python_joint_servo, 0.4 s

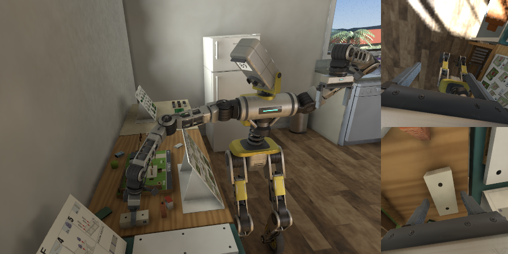R joints 71 80 -95 55 -88 64 -116, 350 -689 824, 1 -17 -98, 100 5 0, 76. L joints 155 45 -110 110 141 -103 62, 289 182 1223, 0 0 -100, 0 -100 0, 110. Torso joints 400. Base. Camera 1139 -495 1540, -92 8 -39, 11 99 -5
right.servo_j([1.234, 1.400, -1.650, 0.961, -1.539, 1.118, -2.025])
right.gripper.move(0.076)
left.servo_j([2.714, 0.793, -1.922, 1.919, 2.463, -1.792, 1.085])
left.gripper.move(0.110)
torso.move(0.400)
base.move(0.000, 0.000, 0.000)

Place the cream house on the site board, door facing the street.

right.servo_j([1.181, 1.367, -1.659, 0.918, -1.503, 1.066, -2.038])
